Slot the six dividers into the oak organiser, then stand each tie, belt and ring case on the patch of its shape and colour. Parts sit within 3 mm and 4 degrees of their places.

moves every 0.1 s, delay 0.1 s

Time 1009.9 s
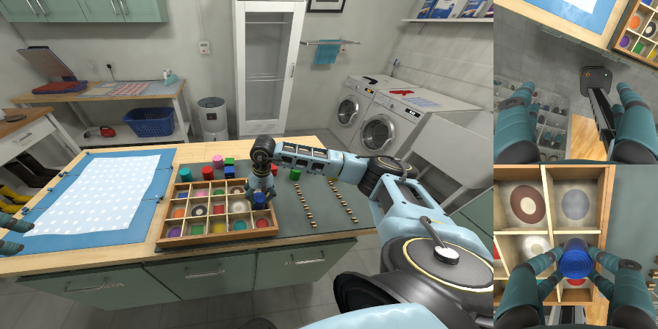C541 R512628347500600500599500512031t519477630i519524630m481524630r481476631e583572318 L400561270500600500589500545112t519566631i519434631m481434631r481566631e382534201 E474541

Rt499507498r500511497
Rm500488497
hold
hold
Rt500508498i500488497m500486496r500513496
hold
hold
R501500499
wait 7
Rt500506499i500492498m500490498r500509498
Rt500502500i500498500m500497500r500503500
R500500499t500499500i500501500m500501500r500499500
Rt500497500i500503500m500503500r500497500
Rt500494500i500505500m500506500r500495500
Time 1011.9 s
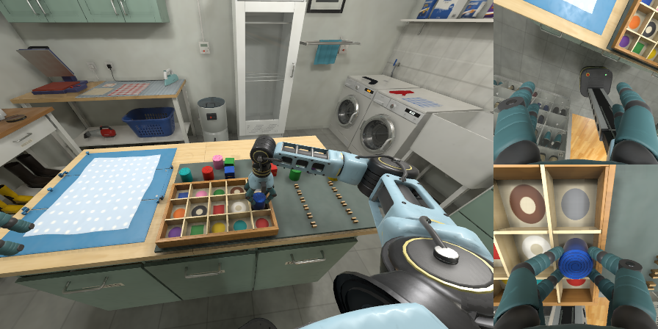C541 R512628347500600500599500512034t519475631i519526631m481526631r481474631e583572319 L400561270500600500589500545112t519566631i519434631m481434631r481566631e382534201 E474541

Rt500490500i500509500m500510500r500490500
Ri500508500r500492500
Rt499495500m500505500r500495500
Ri500502500
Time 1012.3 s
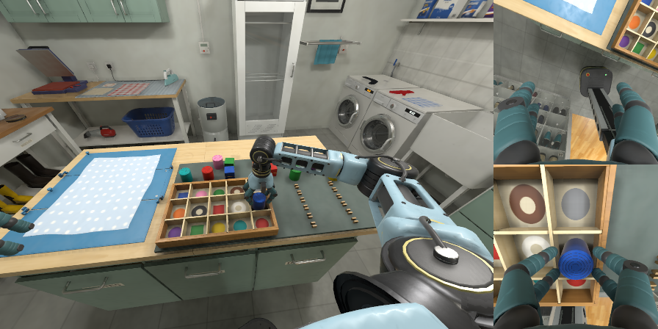C541 R512628347500600500599500512052t519466631i519534631m481534631r481466631e583572318 L400561270500600500589500545112t519566631i519434631m481434631r481566631e382534201 E474541

hold
R501498499
R501490500
R502480501
R508468506
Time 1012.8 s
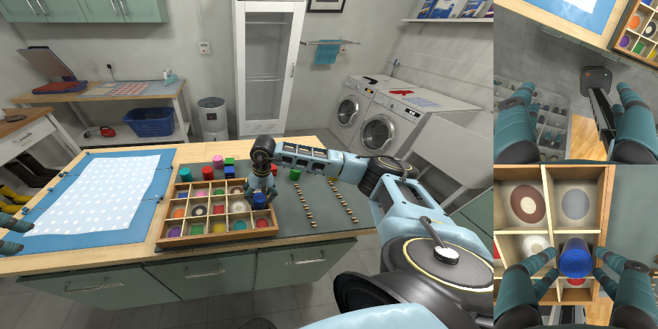C541 R512626347500600500599500512052t518466631i519534631m481534631r481466631e584572319 L400561270500600500589500545112t519566631i519434631m481434631r481566631e382534201 E474541

R516462513
R530463526
R542468538
R553477547
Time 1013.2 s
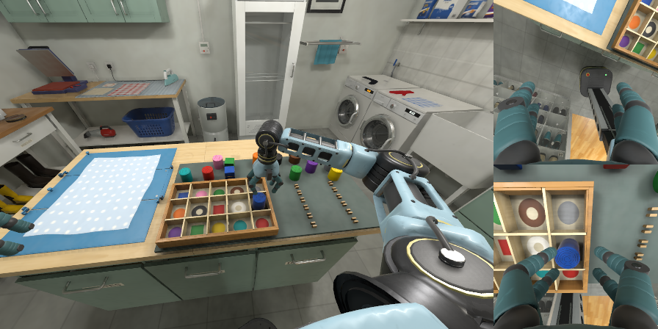C541 R519615354500600500599500512052t518466631i519534631m481534631r481466631e587567318 L400561270500600500589500545112t519566631i519434631m481434631r481566631e382534201 E474541

R558485551
R557493549
R554498547
R554504547
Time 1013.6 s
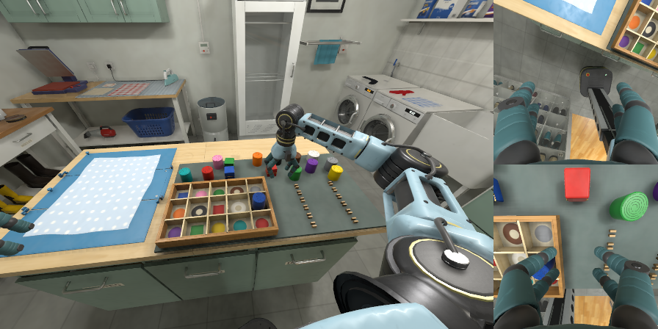C541 R536611369499600499599501512052t518466631i519534631m481534631r481466631e590565316 L400561270500600500589500545112t519566631i519434631m481434631r481566631e381534201 E474541

R554510548
R551517545
R544524538
R531528526
